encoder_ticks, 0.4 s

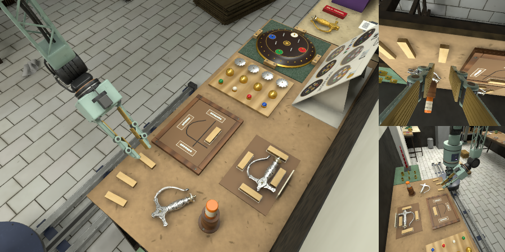R joints 10 54 115 90 -50 -14, 701 -383 850, -1 -78 -63, 100 -2 0, 38. Torso joints 143. Base. Camera 424 -815 1666, 45 35 -82, 62 -79 0
2163,2664,3355,3072,1476,1890,38,143,0,0,2048

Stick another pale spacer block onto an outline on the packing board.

2171,2675,3350,3063,1479,1894,38,143,0,0,2048
